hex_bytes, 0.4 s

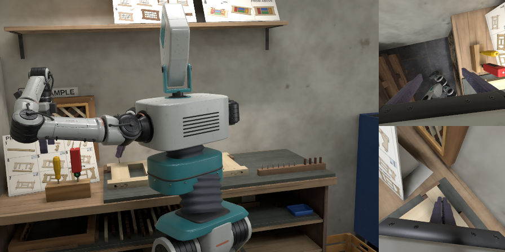R -401 520 1964, -38 89 24, 53 0 85, 4. L -540 314 1359, 0 100 0, -17 0 98, 128. Base. Camera 620, -1 19 98, 100 4 0

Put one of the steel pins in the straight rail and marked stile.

8127F9825800800800FFF800800800800800800000800800800
